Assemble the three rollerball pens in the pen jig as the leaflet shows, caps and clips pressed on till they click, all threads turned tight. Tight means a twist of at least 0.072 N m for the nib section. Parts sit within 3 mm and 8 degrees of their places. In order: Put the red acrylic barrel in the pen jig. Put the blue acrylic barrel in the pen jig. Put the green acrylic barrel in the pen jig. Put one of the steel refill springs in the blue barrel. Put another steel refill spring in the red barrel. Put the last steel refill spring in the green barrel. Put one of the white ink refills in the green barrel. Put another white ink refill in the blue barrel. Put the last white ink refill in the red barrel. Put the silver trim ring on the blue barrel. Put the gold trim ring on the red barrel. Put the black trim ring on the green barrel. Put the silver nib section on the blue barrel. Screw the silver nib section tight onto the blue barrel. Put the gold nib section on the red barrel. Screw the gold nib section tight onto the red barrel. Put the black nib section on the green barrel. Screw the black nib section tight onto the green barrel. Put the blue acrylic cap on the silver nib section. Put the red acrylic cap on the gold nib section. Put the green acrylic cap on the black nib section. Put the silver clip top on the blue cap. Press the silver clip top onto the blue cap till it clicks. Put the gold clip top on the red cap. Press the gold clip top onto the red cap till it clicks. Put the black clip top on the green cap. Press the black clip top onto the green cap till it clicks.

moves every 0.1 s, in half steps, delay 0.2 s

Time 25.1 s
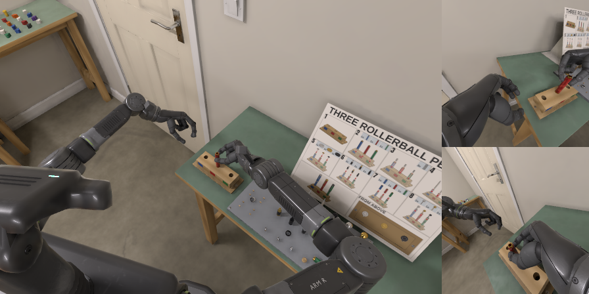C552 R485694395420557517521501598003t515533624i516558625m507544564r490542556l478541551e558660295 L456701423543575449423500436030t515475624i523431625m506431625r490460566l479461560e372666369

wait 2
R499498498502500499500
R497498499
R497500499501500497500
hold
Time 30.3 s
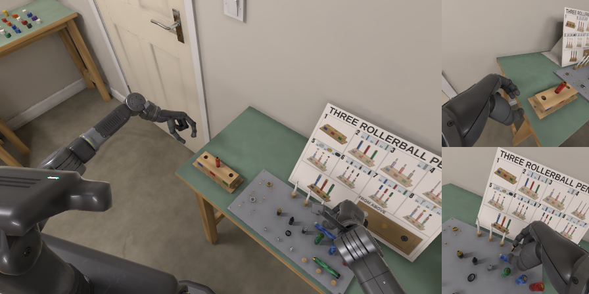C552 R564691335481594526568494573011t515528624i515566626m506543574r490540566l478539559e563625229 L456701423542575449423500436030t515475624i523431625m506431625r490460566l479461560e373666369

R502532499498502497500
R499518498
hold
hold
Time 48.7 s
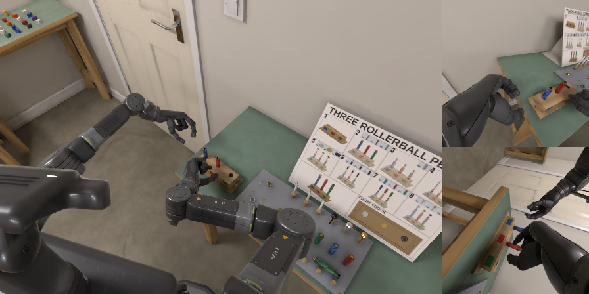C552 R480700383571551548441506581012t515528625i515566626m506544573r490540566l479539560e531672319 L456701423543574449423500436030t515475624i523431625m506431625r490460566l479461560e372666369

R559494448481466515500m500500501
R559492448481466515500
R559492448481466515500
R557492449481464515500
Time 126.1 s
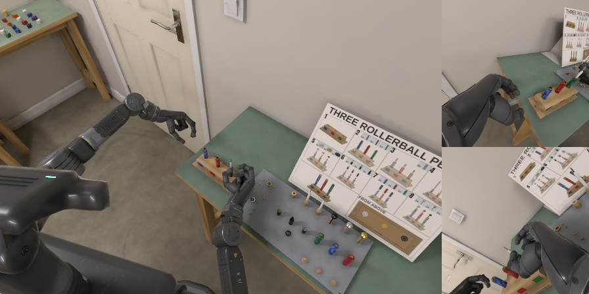C552 R498691382463499593593499537007t518530607i519562608m506544570r490542560l478541555e503713254 L455701423543574449423500436030t515475624i523431625m506431625r490460566l479461560e373666369

R548486484472474480500r500500502
R545486484470474482500m500500501l500500502
R545486484471476483500t499500500r500500502
R545486484470476482500e618362506
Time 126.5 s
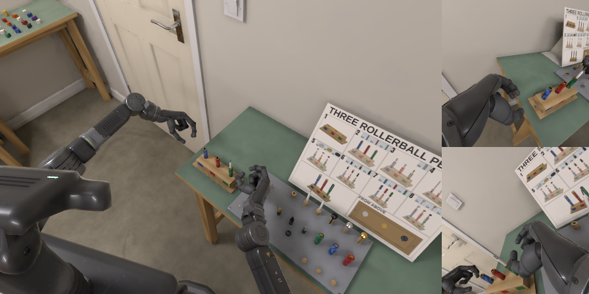C552 R507690378450519584586496551007t518531607i518563608m506544573r490541564l478540557e535700253 L456701423543575449423500436030t515475624i523431625m506431625r490460566l479461560e373666369

R546488486472474480500l501499501e599360507
R546486486475474478500e578364505
R543488485479476476500
R543486485481476472500
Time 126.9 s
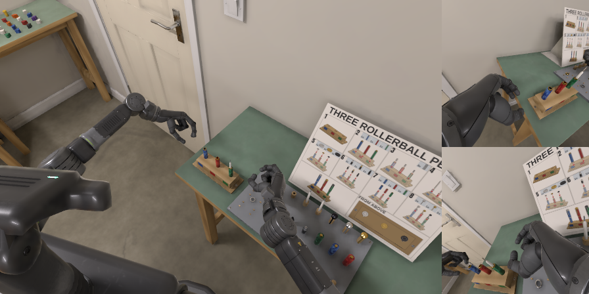C552 R515689374441541570576497565007t517531607i518563608m506544574r490541566l478540559e558675254 L456701423543575449423500436030t515475624i523431625m506431625r490460566l479461560e373666369

R543486485482476471500
R543486485482476471500
R541486486482476474500
R541488486481474472500
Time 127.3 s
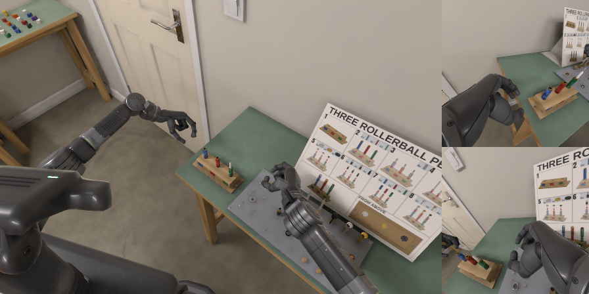C552 R524688371440560554564495577007t517531607i518563608m506544574r490541566l479539559e567654254 L456701423542575449423500436030t515475624i523431625m506431625r490460566l479461560e373666369

R541488486481474472500
R538488484484474470500
R536488485487474470500
R536488485491474470500
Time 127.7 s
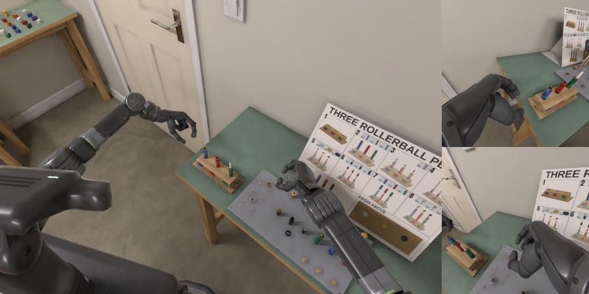C552 R533686368445576536549494587007t517531607i518563608m506544574r490541566l479539559e568645254 L456701423542575449423500436030t515475624i523431625m506431625r490460566l479461560e373666369

R536488485493474468500
R538490484495474467500
R536488485496474466500
R538490484496474466500
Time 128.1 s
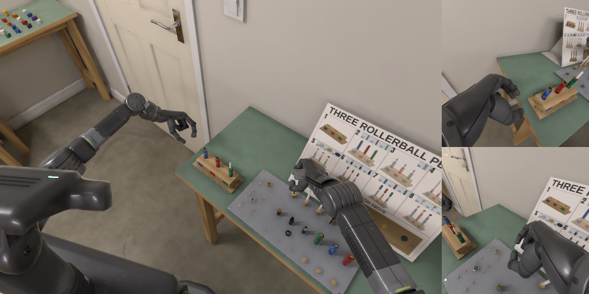C552 R541685365457588522532492594007t517531607i518563608m506544574r490541566l479539559e569643254 L456701423542575449423500436030t515475624i523431625m506431625r490460566l479461560e373666369

R535492483496474466500
R533498485496476466500
R527506486497476468500
R521518488498476470500
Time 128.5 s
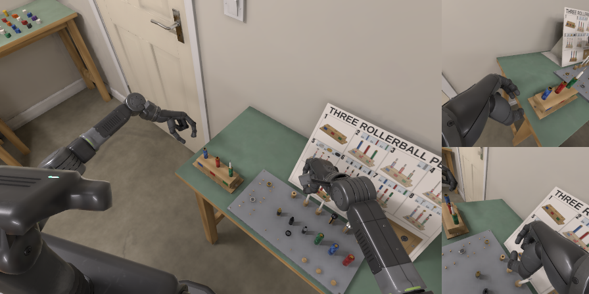C552 R549684362474596514514490599007t517531607i518563608m506544574r490541566l479539559e569642253 L456701423542575449423500436030t515475624i523431625m506431625r490460566l479461560e373666369

R514530493498476470500
R507540495500482476500
R501548497500490486500
R498550497501496494500
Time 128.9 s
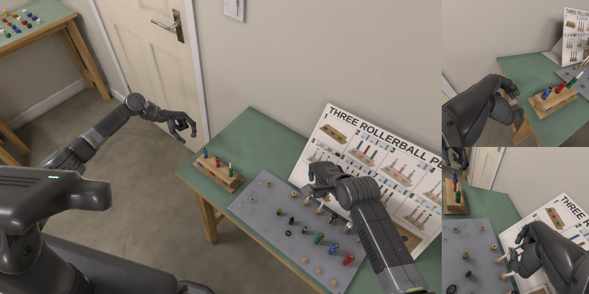C552 R555687360493599510495490599007t517531607i518563608m506544574r490541566l479539559e569642253 L456701423542575449423500436030t515475624i523431625m506431625r490460566l479461560e373666369

R497550499
R497542499
R497534499
R496520498
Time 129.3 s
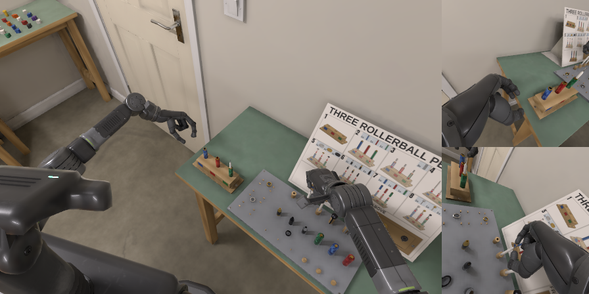C552 R555697360499600510490490599007t517531607i518563608m506544574r490541566l479539559e569644254 L456701423542575449423500436030t515475624i523431625m506431625r490460566l479461560e373666369

hold
R499500498
hold
hold
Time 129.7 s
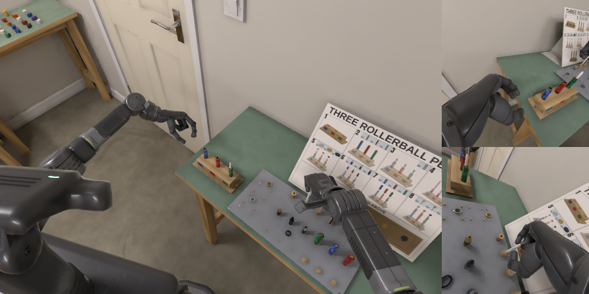C552 R555702360498600510490490599007t517531607i518563608m506544574r490541566l479539559e569645254 L456701423542575449423500436030t515475624i523431625m506431625r490460566l479461560e373666369

hold
hold
R497496499
R496496501
hold
R496496501
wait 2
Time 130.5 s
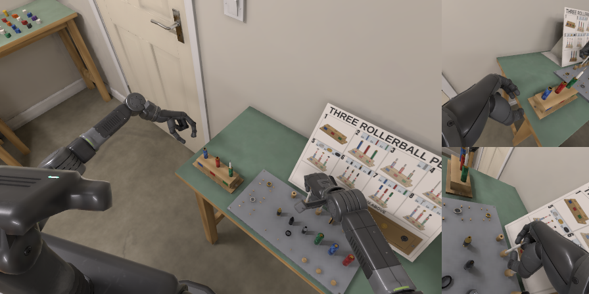C552 R555702360499599510490490599007t517531607i518563608m506544574r490541566l479539559e569645255 L456701423542575449423500436030t515475624i523431625m506431625r490460566l479461560e373666369

hold
R496498498t500505500i500495500
hold
R496498498i501494500
Ri501494500
Ri501494500
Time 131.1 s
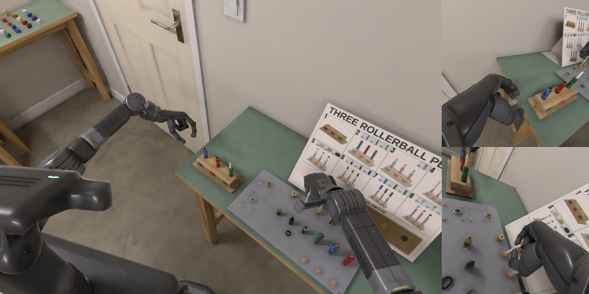C552 R555702360499599510490490599001t517535607i518559608m506544574r490541566l479539559e569645255 L456701423542575449423500436030t515475624i523431625m506431625r490460566l479461560e373666369

Rt500501500i500494500
Rt500498499i500499499
Rt500500498i500499498m500500498r500500498l500500499
Rt501501498m500500497r500500497l500500497
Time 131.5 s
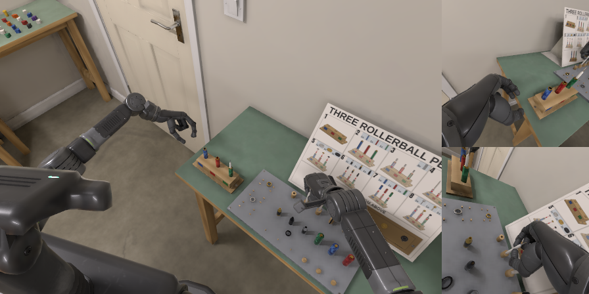C552 R555702360499599510490490599000t517535607i519554609m506544574r490541566l479539559e569645255 L456701423542575449423500436030t515475624i523431625m506431625r490460566l479461560e373666369

Rt501503499i501497499m500500497
Rm500500497r500500497
R497490499m500500497r500500497l500501498
R497478499i500498499
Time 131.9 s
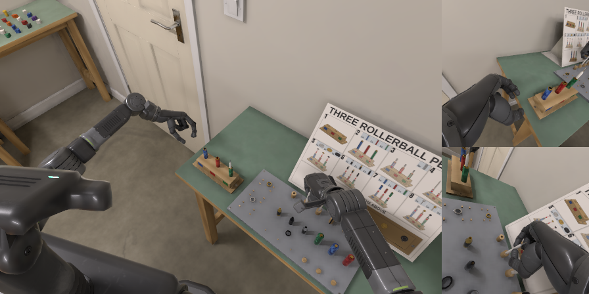C552 R555702360499599510490490599000t518535606i519554608m507544571r490540564l479539557e569645255 L456701423542575449423500436030t515475624i523431625m506431625r490460566l479461560e373666369

R497464499r500501498
R498456497
R499452498
R497450499
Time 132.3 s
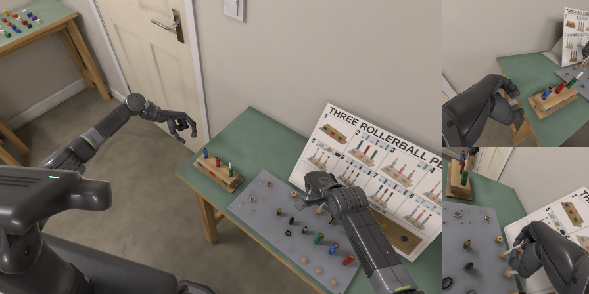C552 R555698360499600510490490599000t518535606i519553608m507544569r490541561l478540555e569645254 L456701423542575449423500436030t515475624i523431625m506431625r490460566l479461560e373666369

R486446507497500499500
R466440518494500499500
R440446536493498500500e502512559
R417460549492500498500
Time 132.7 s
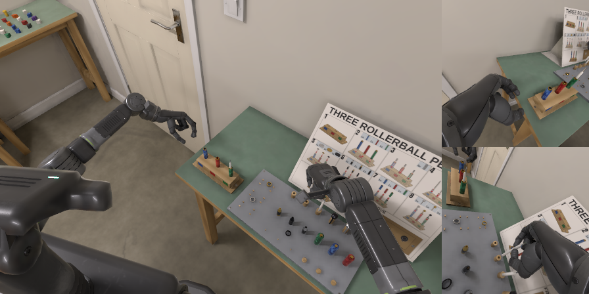C552 R554689360499600509490491599000t518535606i519553608m507544569r490541560l478540555e569643254 L456701423542575449423500436030t515475624i523431625m506431625r490460566l479461560e373666369

R404474558492500498500
R400482559492500498500
R400482559492500498500
R400482559492500498500
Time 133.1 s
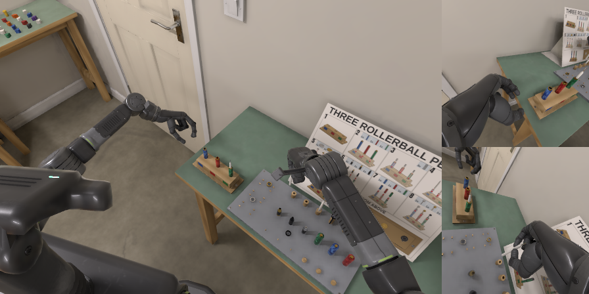C552 R538682370499600504490496599000t518535606i519553608m507544569r490541560l478541555e568647269 L456701423542575449423500436030t515475624i523431625m506431625r490460566l479461560e373666369

R398482560493500500500
R400482559493500500500e455502611
R400482559492500498500e448494608
R401480561493500497500
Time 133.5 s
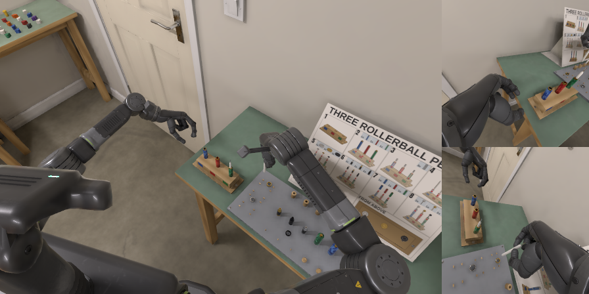C552 R519679381499600498490502599000t518535606i519553608m507544569r490541560l478541555e563651290 L456701423542575449423500436030t515475624i523431625m506431625r490460566l479461560e372666369

R401482561493500497500
R400482559493500500500
R401482558493500500500
R401484558493500500500
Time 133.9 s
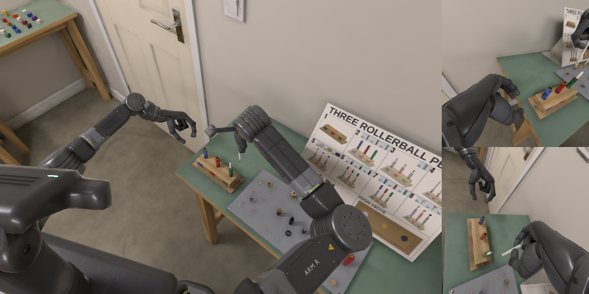C552 R500676393501600492490508599000t518535606i519553608m507544569r490541560l478541555e551649311 L456701423543575449423500436030t515475624i523431625m506431625r490460566l479461560e372666369

R401488558492500498500
R406494557492500498500e408474571
R424512545494500499500
R453530527497500499500
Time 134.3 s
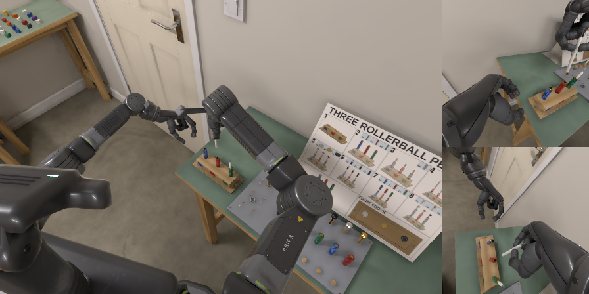C552 R481674404501599486490514599000t518535606i519553608m507544569r490541560l478540555e535646327 L456701423543575449423500436030t515475624i523431625m506431625r490460566l479461560e372666369

R481542511
R498536501
R501522497
R501508497
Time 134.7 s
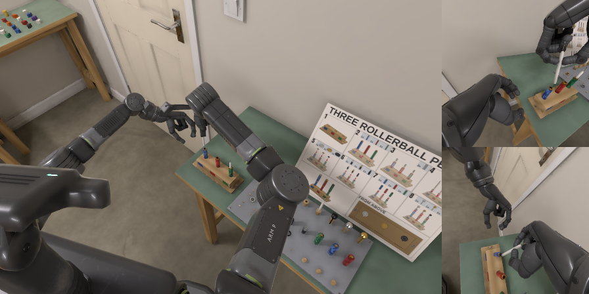C552 R473680410502599483490517598000t518535606i519553608m507544569r490541560l478541555e524646334 L456701423543574449423500436030t515475624i523431625m506431625r490460566l479461560e372666369

R501500497500500500500
R501498497
hold
hold
hold
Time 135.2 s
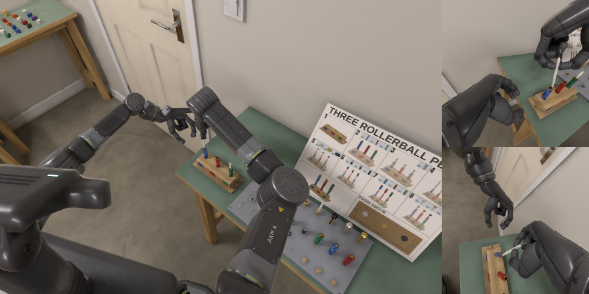C552 R473682409501599483490517598000t518535606i519553608m507544569r490541560l478541555e524647334 L456701423543574449423500436030t515475624i523431625m506431625r490460566l479461560e372666369

hold
hold
hold
R502498496
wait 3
R503502498
R503504498502500499500
R503506498
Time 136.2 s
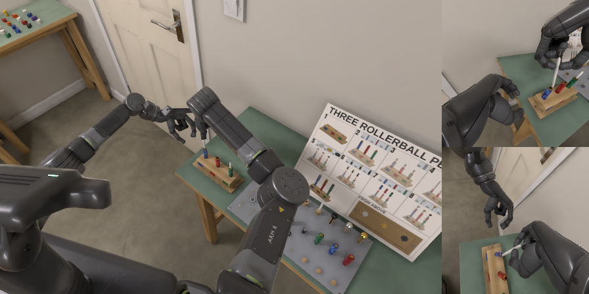C552 R473682409501599484490517598000t518535606i519553608m507544569r490541560l478541555e524647334 L456701423543574449423500436030t515475624i523431625m506431625r490460566l479461560e372666369

R501506497
R502504499
R500500500501500502500
R500498500504500502500
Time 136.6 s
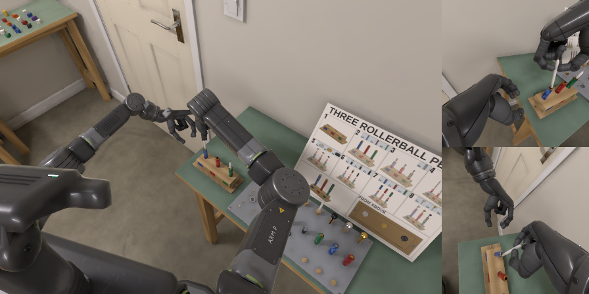C552 R473684409502599484490516598000t518535606i519553608m507544569r490541560l478541555e524648333 L456701423543574449423500436030t515475624i523431625m506431625r490460566l479461560e372666369

R499498496508500502500
R502498492514500500500
R504496488520500501500
R503496483523500501500
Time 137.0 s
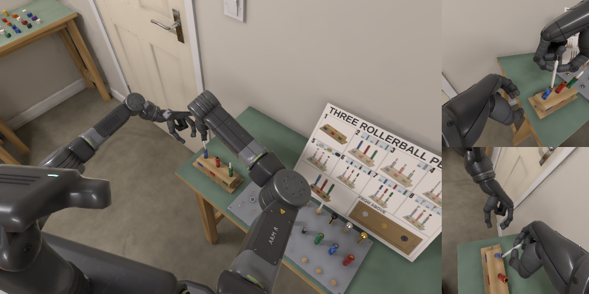C552 R473684410501599487490513599000t518535606i519553608m507544569r490541560l478541555e525649333 L456701423543574449423500436030t515475624i523431625m506431625r490460566l479461560e372666369

R502498482524500503500
R502502482524500503500
R501504484521500502500
R502502489
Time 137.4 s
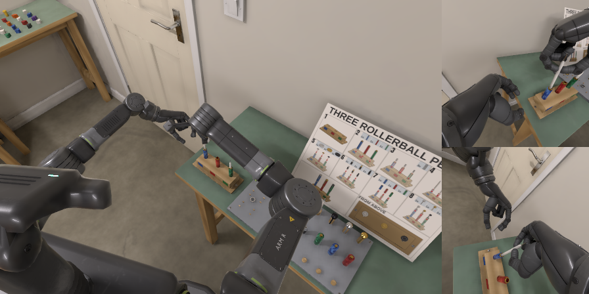C552 R473684408500600503490497599000t518535606i519553608m507544569r490541560l478541555e531652329 L456701423543574449423500436030t515475624i523431625m506431625r490460566l479461560e372666369

R501498494506500501500
R499496498
hold
hold
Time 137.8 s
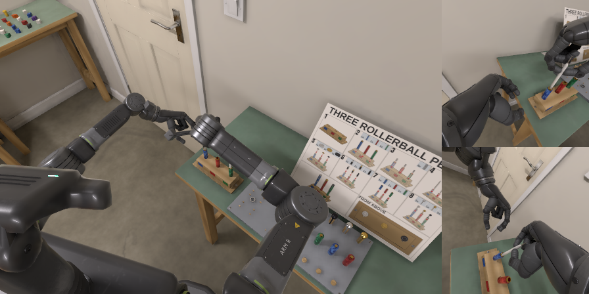C552 R474684406499599510490490599000t518535606i519553608m507544569r490541560l478541555e534656325 L456701423543575449423500436030t515475624i523431625m506431625r490460566l479461560e372666369

R501498497
hold
R501504497
R501516497e501502497
R501528497
R501536497
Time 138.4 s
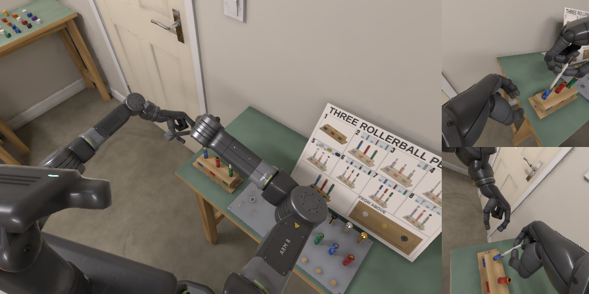C552 R473684406499599510490489599000t518535606i519553608m507544569r490541560l478541555e534656325 L456701423543575449423500436030t515475624i523431625m506431625r490460566l479461560e372666369

R501540497
R502540499
R502532499
R501524497
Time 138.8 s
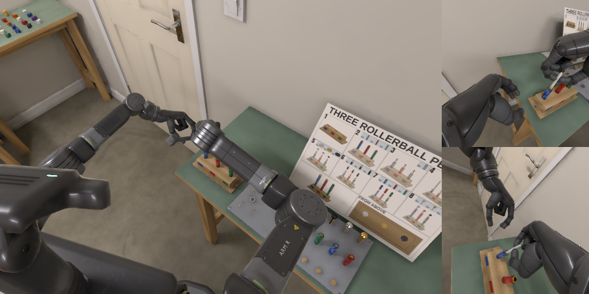C552 R473691406499599510490490599000t518535606i519553608m507544569r490541560l478541555e534658324 L456701423543575449423500436030t515475624i523431625m506431625r490460566l479461560e372666369

R498512497
hold
R499500498
hold
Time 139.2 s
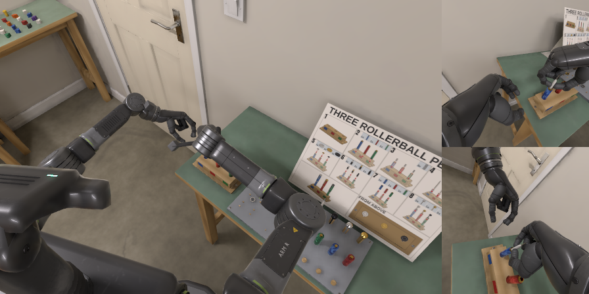C552 R473696406499599510490490599000t518535606i519553608m507544569r490541560l478541555e534661323 L456701423543574449423500436030t515475624i523431625m506431625r490460566l479461560e372666369

hold
R501498497500502500500t500502500
R501498497500506500500t500501500i500499500
R501498497500508500500t500499500i500501500
R501494497500508500500t500498500i500502500
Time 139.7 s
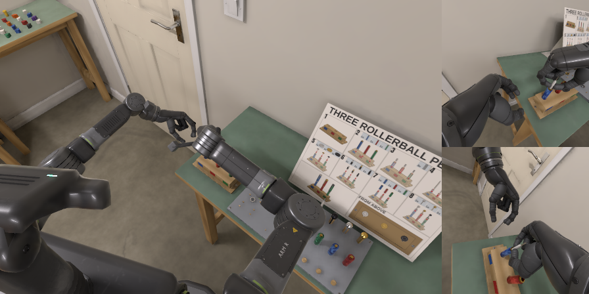C552 R473697406499599510490490599000t518535606i519553608m507544569r490541560l478541555e534661323 L456701423543575449423500436030t515475624i523431625m506431625r490460566l479461560e372666369

R501482497t500498500
R499464498t500497500i499503500
R499446498t500495500i499508500m500500501r500500501l500500501
R501436497t500497500m500500502r500499503l500499502
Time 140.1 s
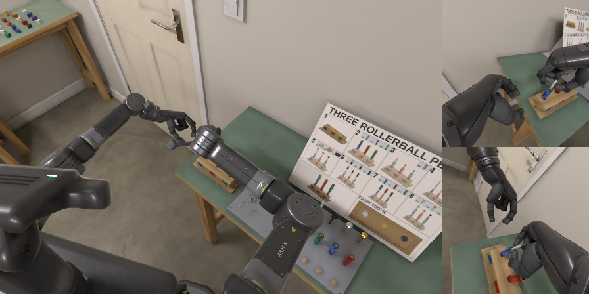C552 R473696406500599510495490599001t517533606i519555608m507544569r490541560l478541555e533661324 L456701423543574449423500436030t515475624i523431625m506431625r490460566l479461560e372666369

R505426497t500499500r500499504l501498503e508460512
R513426491t500501500m500500504r500499503l501499503e513458505
R539440476r500500502l500500502e535470483
R567460456500498500500m500500503r500500502e557484456
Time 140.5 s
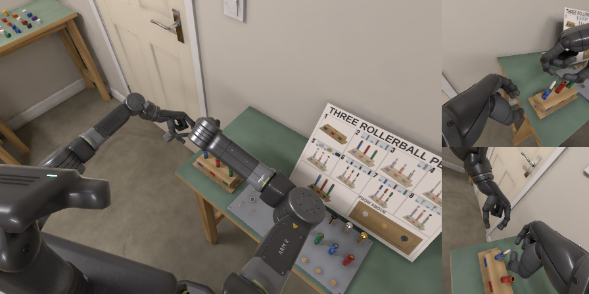C552 R473685406499599510495490599008t517530606i518562608m507544570r490540563l478539557e534656325 L456701423543574449423500436030t515475624i523431625m506431625r490460566l479461560e372666369

R593484441l500500501e576498434
R600498437e577502421
R602506437498498501500e574504413
R599506439e568498408
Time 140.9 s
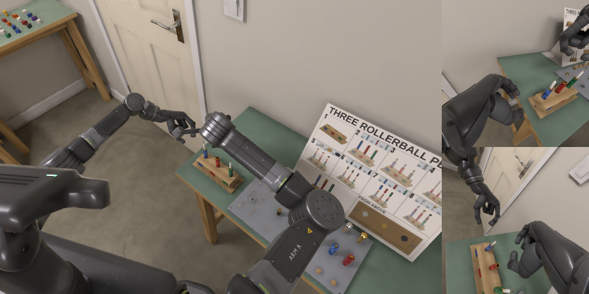C552 R484676400500599511494489599007t517531606i518563608m507544574r490540566l478539559e543652319 L456701423543574449423500436030t515475624i523431625m506431625r490460566l479461560e372666369

R598506438
R598506438500498500500
R600506437
R598506438
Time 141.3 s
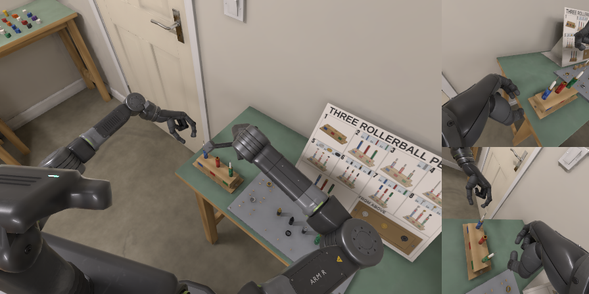C552 R504678388499599510493490599007t517531606i518563608m507544574r490540566l479539559e557652301 L456701423543575449423500436030t515475624i523431625m506431625r490460566l479461560e372666369

R598506438
R597506440499498498500
R597506440
R596504439500498500500
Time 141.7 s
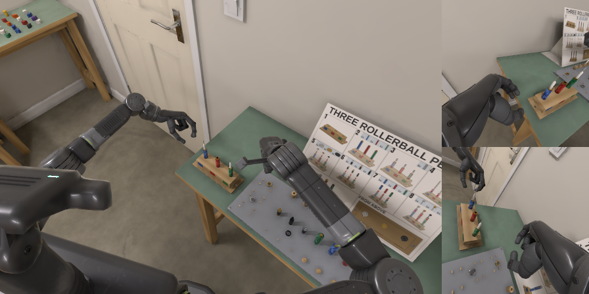C552 R523680376499599511493489599007t517531606i518563608m507544574r490540566l479539559e566649281 L456701423543575449423500436030t515475624i523431625m506431625r490460566l479461560e372666369

R598506438
R600506437498498501500
R596506439
R591510442500498500500
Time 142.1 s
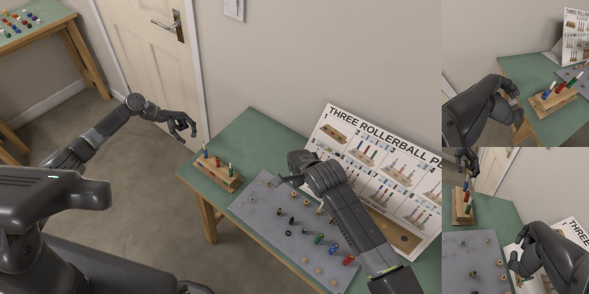C552 R542681365499599510491490599007t517531606i518563608m507544574r490540566l479539559e569644261 L456701423542575449423500436030t515475624i523431625m506431625r490460566l479461560e373666369

R574532452
R552552467
R526564482
R510558493
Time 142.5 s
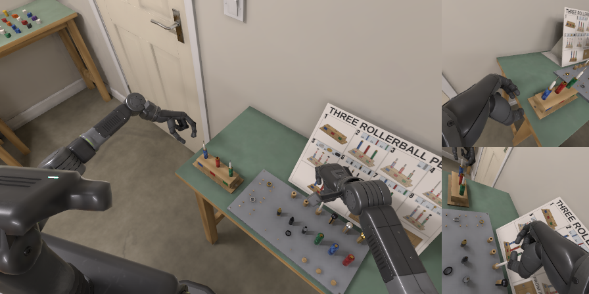C552 R560684354499599511490489599007t517531606i518563608m507544574r490540566l479539559e568637247 L456701423542575449423500436030t515475624i523431625m506431625r490460566l479461560e373666369

R499552498
R496544501
R496536498
R496528498
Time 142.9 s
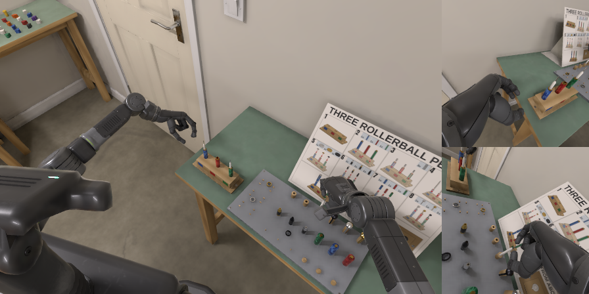C552 R564696352498599510490490599007t517531606i518563608m507544574r490540566l479539559e568638246 L456701423542575449423500436030t515475624i523431625m506431625r490460566l479461560e373666369

hold
R497504499
hold
hold
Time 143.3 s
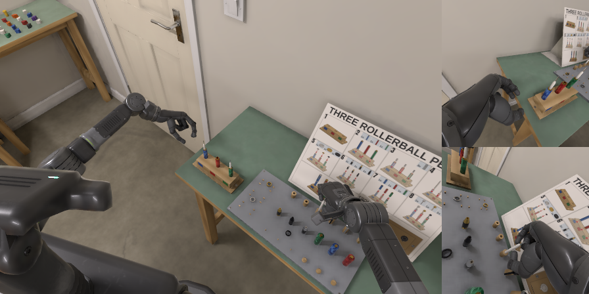C552 R564702352499599510490490599007t517531606i518563608m507544574r490540566l479539559e568639247 L456701423542575449423500436030t515475624i523431625m506431625r490460566l479461560e373666369

hold
hold
hold
R496496501
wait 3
R496496498t500503500i500497500
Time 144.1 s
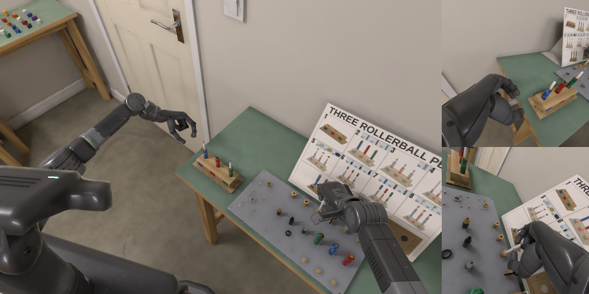C552 R564702352499599510490490599007t517531606i518563608m507544574r490540566l479539559e568639248 L456701423542575449423500436030t515475624i523431625m506431625r490460566l479461560e373666369

R494496499t500505500i500495500
Ri500495500
Ri501494500
Rt500502500i501494500
Ri501494499
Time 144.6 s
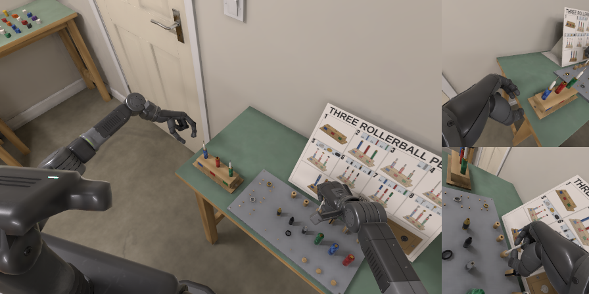C552 R563702352499599510490490599001t517535606i518558608m507544574r490540566l479539559e568639248 L456701423542575449423500436030t515475624i523431625m506431625r490460566l479461560e373666369

Rt500498500i500497499
Rt500500499i500498498m500500499r500500499l500500499
Rm500500497r500500497l500500498
Rt500503499i500498499l501500497
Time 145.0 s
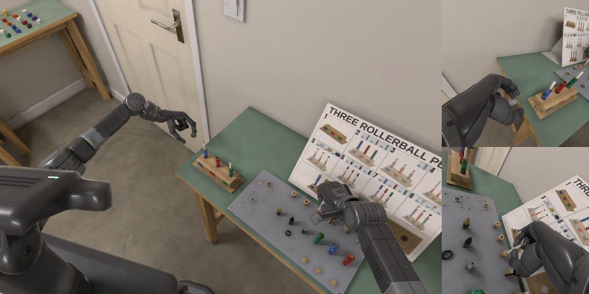C552 R563702352499599510490490599000t517534607i519554608m507544574r490540566l479539559e568639248 L456701423542575449423500436030t515475624i523431625m506431625r490460566l479461560e373666369

Rm500500497r500500497
R497490499m500500497l500501498
R497478499t501503499r499501498
R499464498l500501499
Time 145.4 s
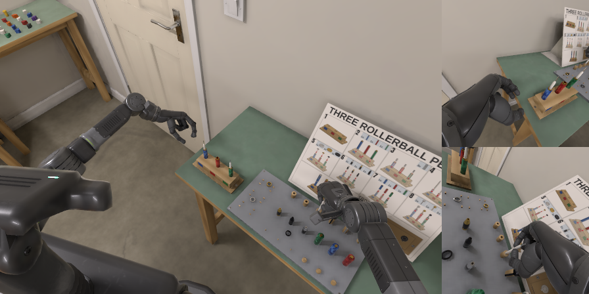C552 R563702352499599510490490599000t517535606i519553608m507544570r491540563l479539557e568639248 L456701423542575449423500436030t515475624i523431625m506431625r490460566l479461560e373666369

R498456497
R498450497
R496446501499500498500
R481442511497500499500
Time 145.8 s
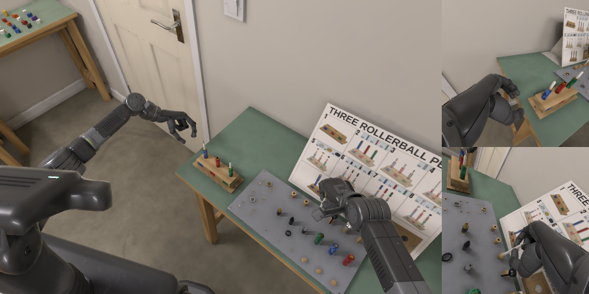C552 R563696352499599510490490599000t518536606i519554608m507544569r490541561l479540555e568638247 L456701423542575449423500436030t515475624i523431625m506431625r490460566l479461560e373666369

R455442526493498500500
R427448543493498500500e507522563
R406464554492500498500e507526580
R397474561492500498500e502530598
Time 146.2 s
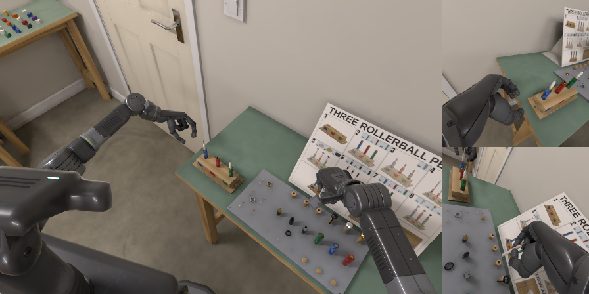C552 R558685355499600507490492599000t518536606i519554608m507544569r490541561l479540555e569638249 L456701423542575449423500436030t515475624i523431625m506431625r490460566l479461560e373666369

R394480561490500500500
R394480561492500498500
R394482561492500498500
R392480562492500498500
